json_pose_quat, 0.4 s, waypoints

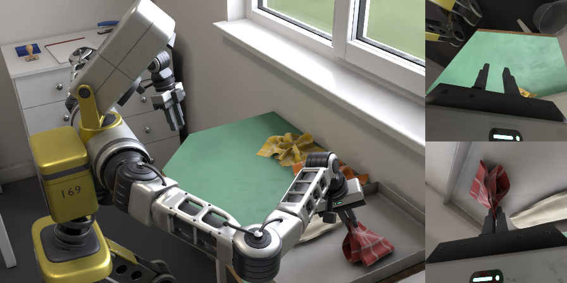R 526 -353 77, 44 -6 -90, -76 52 -40, 5. L 319 238 132, 13 -22 -97, 82 57 -2, 30. Base. Camera -156 -1078 875, 36 79 -50, 90 -44 -5
{"right": {"position": [0.526, -0.353, 0.077], "rotation": [0.182, -0.472, 0.852, -0.135], "gripper": 0.005}, "left": {"position": [0.319, 0.238, 0.132], "rotation": [0.108, 0.459, 0.879, -0.069], "gripper": 0.030}, "base": [0.000, 0.000, 0.000]}

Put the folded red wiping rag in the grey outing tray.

{"right": {"position": [0.504, -0.337, 0.055], "rotation": [0.208, -0.471, 0.834, -0.199], "gripper": 0.003}}
